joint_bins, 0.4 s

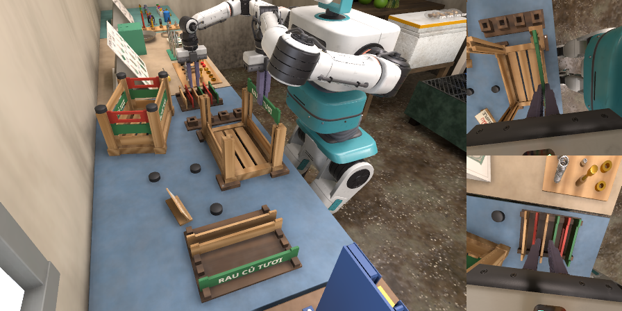R joints 113 76 -120 98 -86 81 -71, 424 -454 90, 0 0 -100, -100 -2 0, 20. L joints 107 11 -84 117 108 -90 19, 273 -13 203, 0 0 -100, -100 -3 0, 6. Torso joints 341. Base. Camera 632 772 667, -24 -73 -64, -95 31 -1

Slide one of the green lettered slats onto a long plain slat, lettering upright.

128 128 128 128 128 128 128 41 111 125 106 135 101 142 134 0 128 128 128 128
